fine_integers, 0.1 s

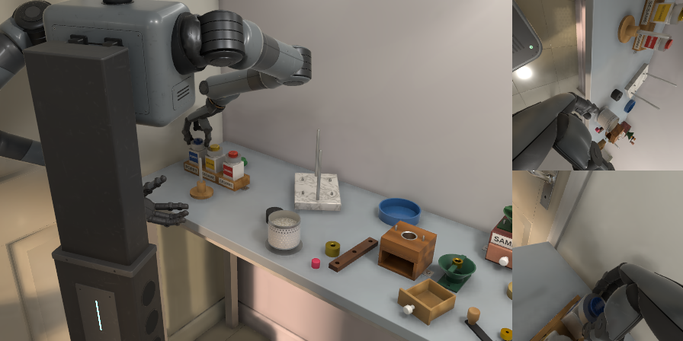R 518 62 106, -1 1 -100, 11 99 1, 45, tips 17 15 124, 26 77 125, 6 76 125, -13 40 66. L 100 -67 143, 20 -91 35, -35 27 90, 96, tips 17 13 122, 29 -106 123, 6 -107 125, -18 -107 121. Base. Camera -967 -681 818, 84 30 -45, 34 -94 0
51778,6158,10596,-1749,-31290,-94,4516,1664,1491,12364,2626,7686,12490,560,7628,12464,-1312,4027,6630,9951,-6729,14302,12215,-437,4414,9600,1692,1270,12194,2906,-10600,12348,560,-10691,12459,-1799,-10702,12099,0,0,0

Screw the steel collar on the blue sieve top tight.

51713,6237,10584,-1749,-31292,-95,4106,1714,2159,12261,2626,7289,12441,560,7228,12364,-1330,4021,6604,9956,-6717,14307,12215,-437,4415,9600,1692,1270,12194,2906,-10600,12348,560,-10691,12459,-1799,-10702,12099,0,-3,1
